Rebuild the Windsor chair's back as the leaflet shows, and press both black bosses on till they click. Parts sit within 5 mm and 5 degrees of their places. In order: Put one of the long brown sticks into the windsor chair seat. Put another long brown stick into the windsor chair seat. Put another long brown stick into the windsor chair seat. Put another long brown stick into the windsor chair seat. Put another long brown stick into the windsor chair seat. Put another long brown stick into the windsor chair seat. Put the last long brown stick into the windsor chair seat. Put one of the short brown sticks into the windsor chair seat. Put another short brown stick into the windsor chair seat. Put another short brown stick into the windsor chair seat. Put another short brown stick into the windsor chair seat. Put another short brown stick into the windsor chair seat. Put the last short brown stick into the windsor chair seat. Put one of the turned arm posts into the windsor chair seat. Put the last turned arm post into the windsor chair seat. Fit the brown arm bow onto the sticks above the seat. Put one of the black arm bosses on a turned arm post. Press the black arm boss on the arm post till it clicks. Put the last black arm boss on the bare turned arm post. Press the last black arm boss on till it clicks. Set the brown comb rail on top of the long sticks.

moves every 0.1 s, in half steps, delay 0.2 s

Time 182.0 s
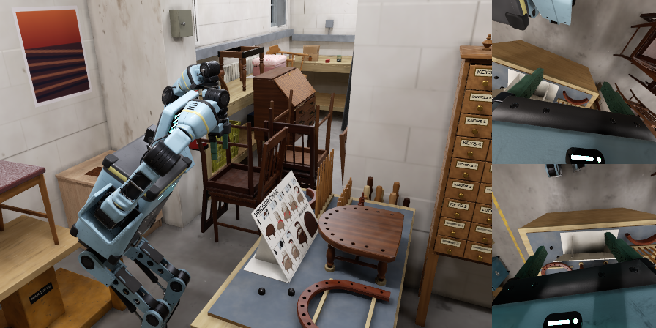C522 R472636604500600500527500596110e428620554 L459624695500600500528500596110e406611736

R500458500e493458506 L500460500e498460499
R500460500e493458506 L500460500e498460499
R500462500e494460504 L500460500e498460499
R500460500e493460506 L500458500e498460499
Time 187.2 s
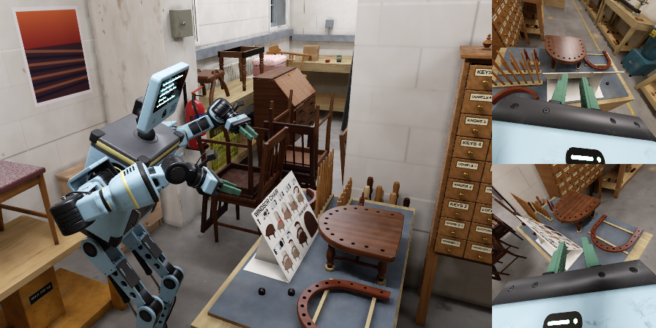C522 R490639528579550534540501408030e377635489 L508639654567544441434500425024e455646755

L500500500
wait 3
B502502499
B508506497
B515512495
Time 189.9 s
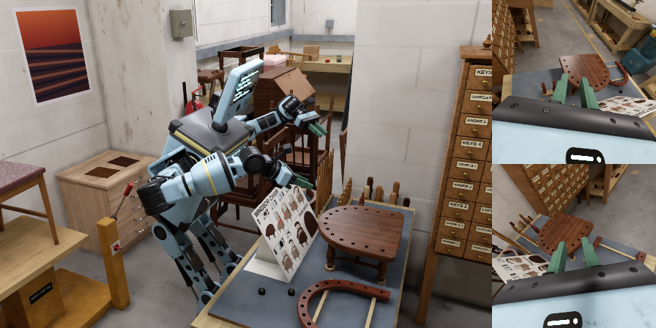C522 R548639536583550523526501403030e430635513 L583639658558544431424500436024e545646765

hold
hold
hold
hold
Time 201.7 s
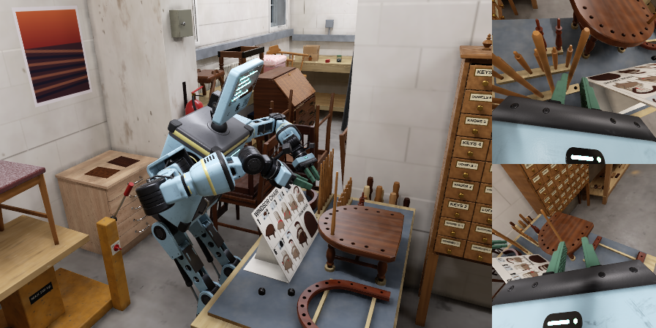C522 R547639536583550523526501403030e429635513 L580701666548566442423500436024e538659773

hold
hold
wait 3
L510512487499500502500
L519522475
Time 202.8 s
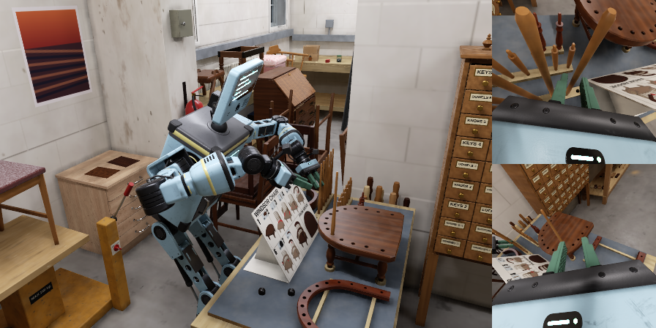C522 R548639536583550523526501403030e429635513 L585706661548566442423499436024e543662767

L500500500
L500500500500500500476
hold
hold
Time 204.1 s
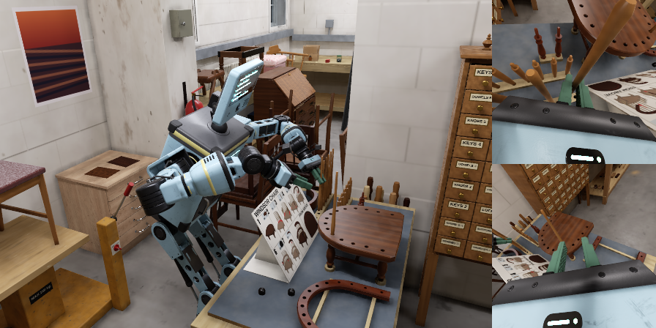C522 R547638536583550523526501403030e429635513 L586696659549565442424499435009e544660767

L508404460501500498500e535466458
L508406456e536460450
L510418441
L512434425
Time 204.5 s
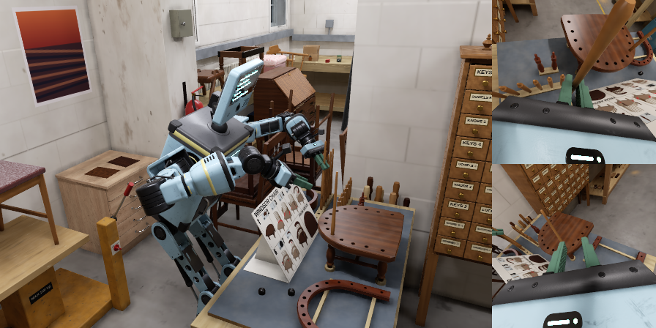C522 R547638536583550523526501403030e429635513 L588672650549565442424499435009e553651757

L512458410
L512476401
L505488396e532484398
L494492396e524484397
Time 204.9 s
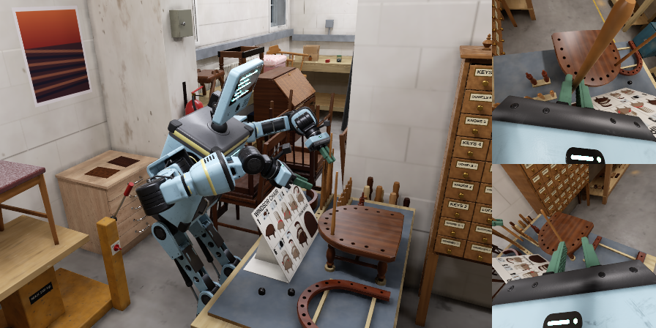C522 R548639536583550523526501403030e429635513 L591662631548566442424499435009e562647737

L483496397e516484400
L476500398501502498500
L473500400
L471500399
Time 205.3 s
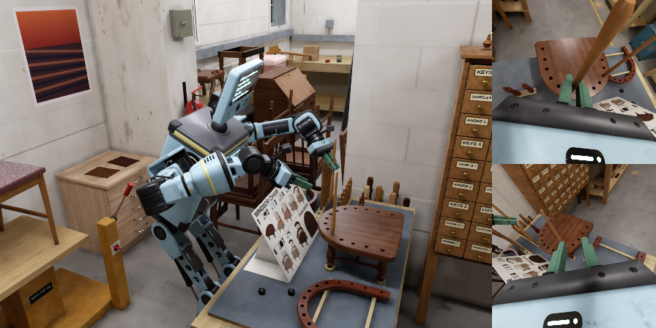C522 R547639536583550523526501403030e429635513 L588661608548566442423499436009e566643714

L469500398
L470500401e482488403
L474506413e479492415
L477514425e479498431
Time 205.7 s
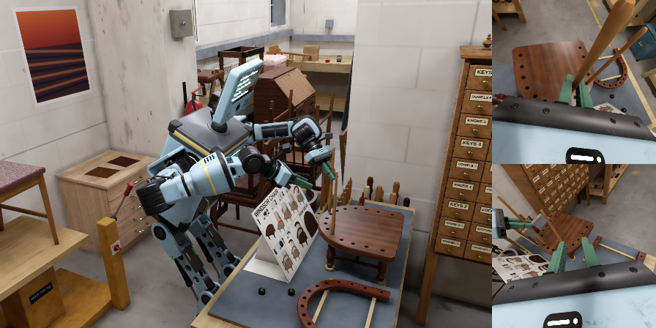C522 R548638536583550523526501403030e429635513 L583661588548566442423499436009e566642697

L485526444500500500500
L491528464
L496518483
hold
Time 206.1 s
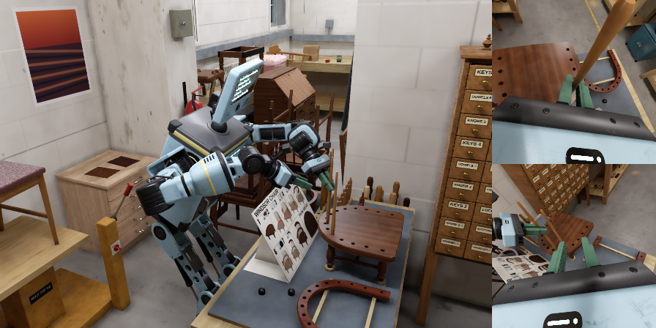C522 R547639536583550523526501403030e429635513 L579666572548566442423500436009e561642679

L500500500
hold
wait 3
L502502501
L503504503498500499500
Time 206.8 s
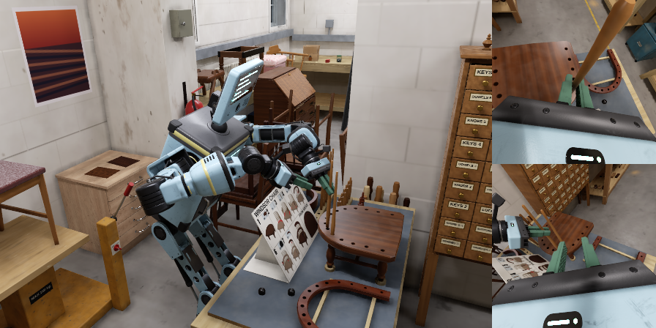C522 R547639536583550523526501403030e429635513 L578667572548566442423500436009e561643679

L503508503
L502510501
L500510500
L498510499
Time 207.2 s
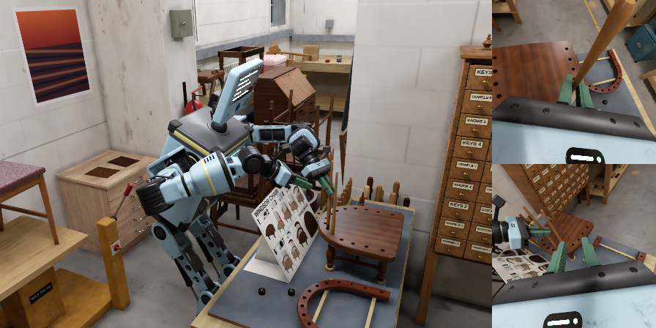C522 R548639536583550523526501403030e429635513 L579668572549565442423500436009e561644679

L500510500
L500512500
L500510500
L500510500
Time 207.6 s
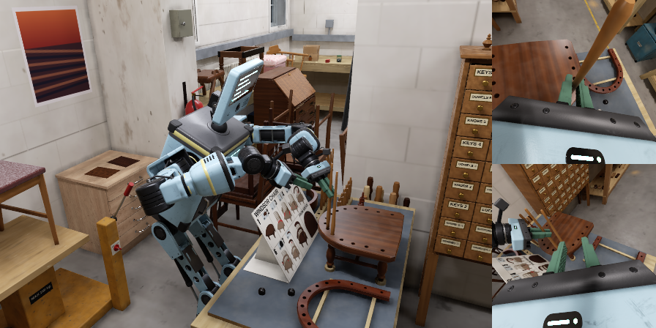C522 R547639536583550523526501403030e429635513 L579671572548565442423500436009e561645680

L500510500
L500510500
L500510500
L500512500
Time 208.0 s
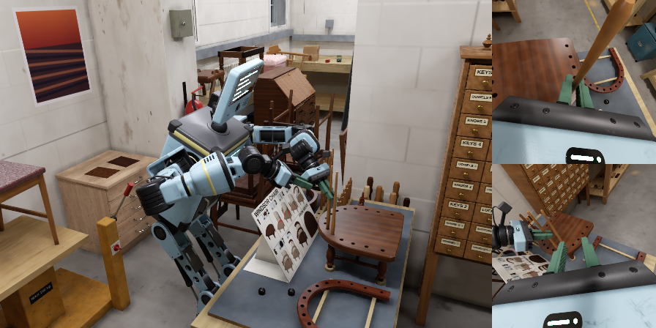C522 R547638536583550523526501403030e429635513 L579673572549565442423500436009e561646680

L500508500
hold
hold
L500504500500500500515
hold
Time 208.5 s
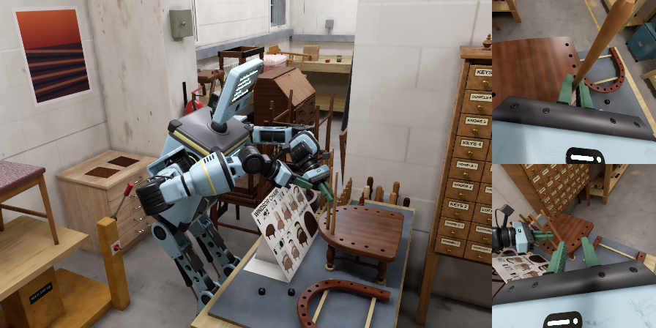C522 R547638536583550523526501403030e429635513 L579674572549565441423500436009e562647680

hold
hold
L493492510
L481482525
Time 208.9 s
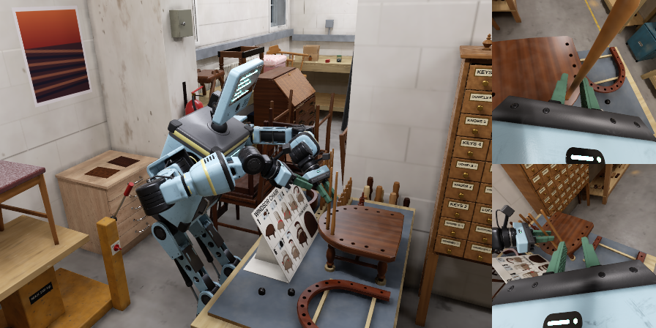C522 R548639536583550523526501403030e429635513 L579675572549565442423500436024e562647680

L475476548
L476480572
L484488593
L493496604e518496592
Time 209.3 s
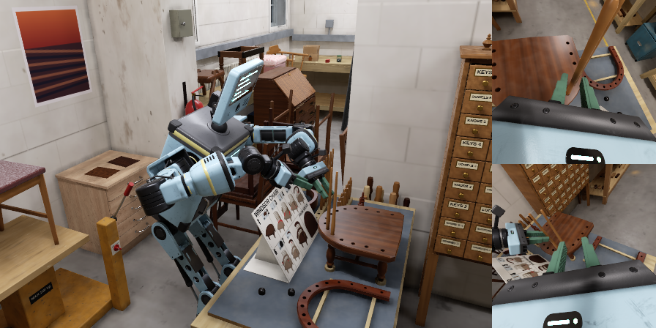C522 R547639536583550523526501403030e429635513 L575671578549565441423500436024e563646684

L500502608e513496603
L500504608
L500502608
L500504608
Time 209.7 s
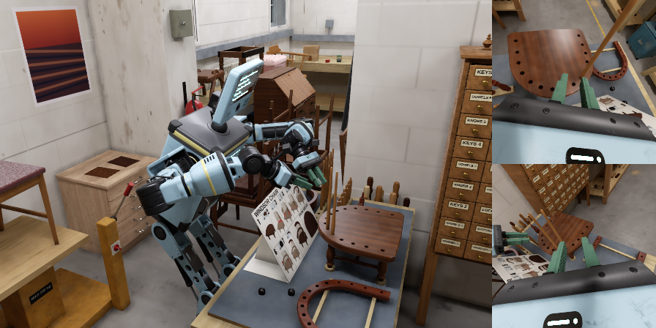C522 R548639536583550523526501403030e429635513 L573670599549564441423500436024e567645704

L502504609503500503500
L501504611e472500616
L500502608
L500502608
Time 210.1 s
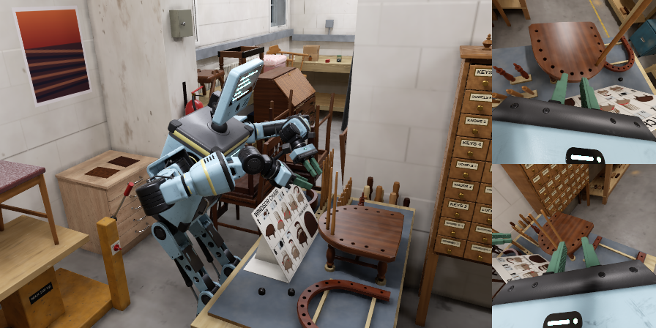C522 R547639536583550523526501403030e429635513 L572670626548565442423499436024e563647735

L502508607
L506516604
L513528599
L518544586
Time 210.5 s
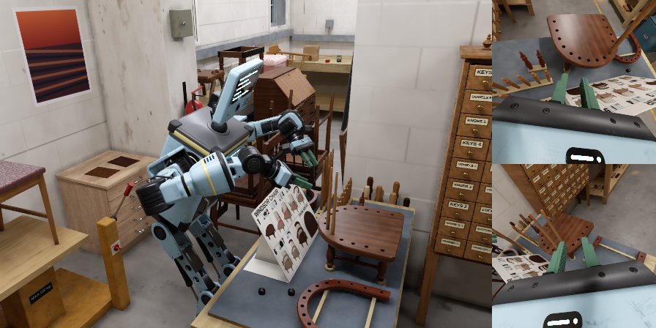C522 R547639536583550523526501403030e429635513 L572671650548565442423499436024e550650760

L526560567
L532572553
L537580542
L538582533500498500500
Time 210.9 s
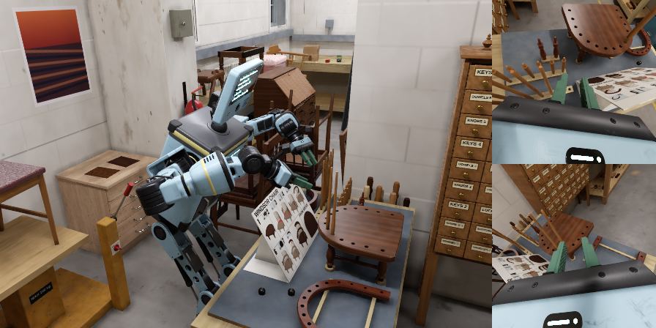C522 R547638536583550523526501403030e429635513 L576681667548566442423500436024e535654775

L532574527
L526560522
L515538515
L506516507
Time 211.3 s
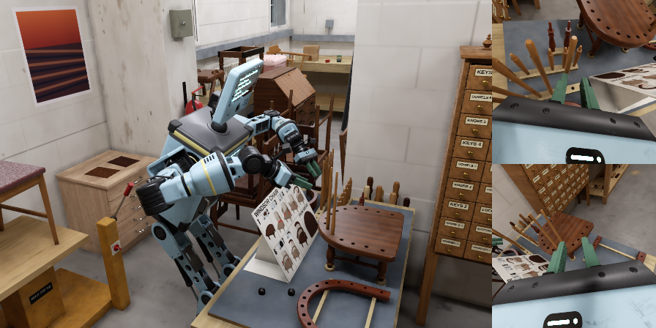C522 R547639536583550523526501403030e429635513 L583697674549566442424500435024e531656778

hold
hold
L500500500
hold
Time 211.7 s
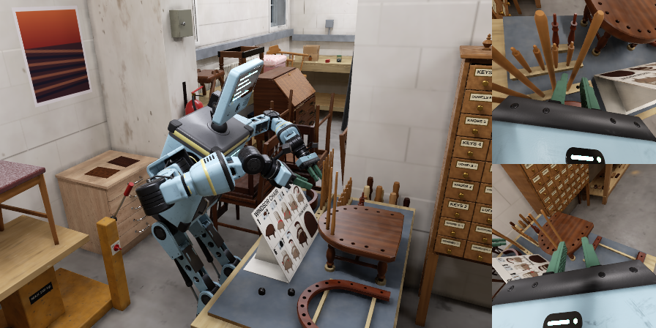C522 R547638536583550523526501403030e429635513 L585702676549566443424500435024e530656779

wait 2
L510510487
L522522474499500502500
L525526472e534506475
L522524474e529506478
L511512483498500499500
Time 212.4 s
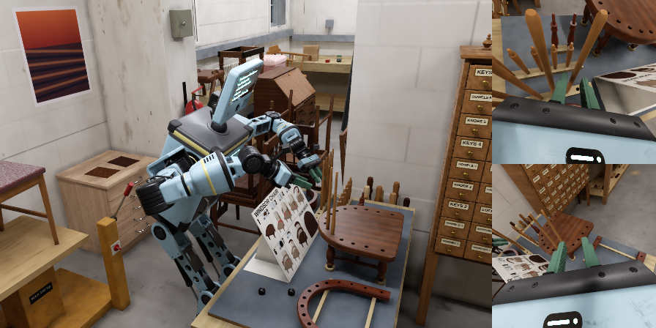C522 R547639536583550523526501403030e429635513 L588705673548566442424499435024e535658775

hold
hold
L500500500500500500476
hold
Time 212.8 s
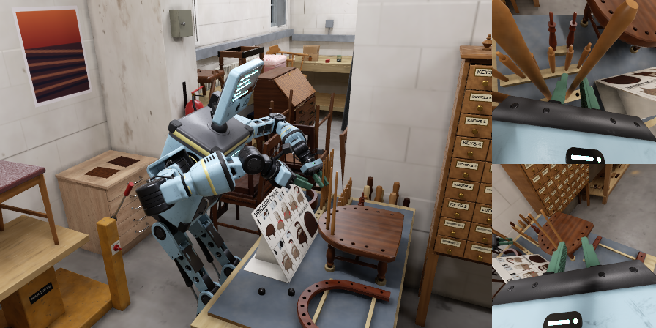C522 R547638536583550523526501403030e429635513 L590707670548566442424499435024e537659773

L500500500
hold
hold
hold
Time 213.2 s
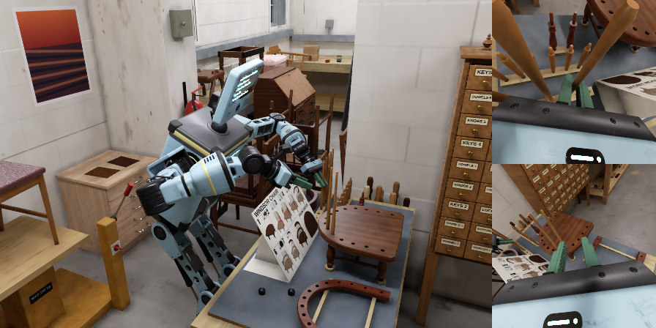C522 R547638536583550523526501403030e429635513 L590708670548566442424499435009e537659773

L500476500
L501452498
L500430494
L502416486501500498500
L505408474
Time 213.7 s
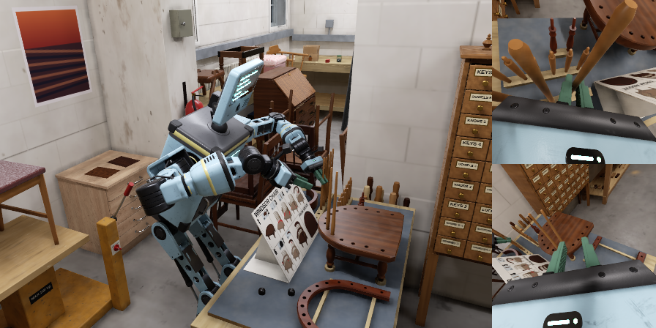C522 R548639536583550523526501403030e429635513 L590702670548566442424499435009e537658773

L506406461
L507404457500502500500e539470458
L506408455
L503416441
